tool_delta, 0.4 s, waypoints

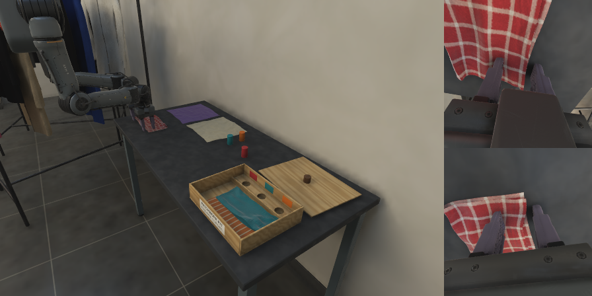R -404 629 1368, 5 100 3, -83 6 -55, 43. L -502 629 1516, 4 100 3, -83 5 -55, 43. Base. Camera 1402, 0 48 88, 100 -1 0

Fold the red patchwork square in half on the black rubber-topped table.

R500492504500500500474 L500493503501500500474 B500500500
